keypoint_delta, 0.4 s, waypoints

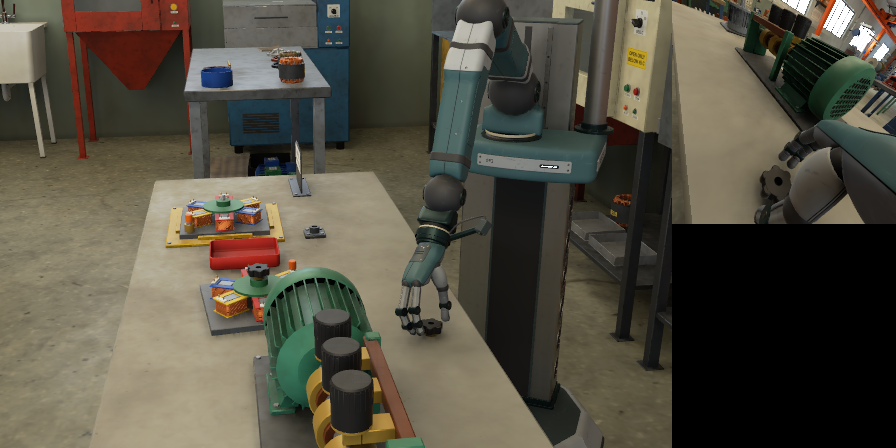R 166 654 1331, 19 96 -21, -73 0 -69, 60, tips 15 9 124, 21 84 125, 4 84 125. Base. Camera 681, 0 33 94, 100 1 0

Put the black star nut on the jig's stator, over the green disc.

R501505499493500497503500506t500506500i500494500m500494500 B500500501
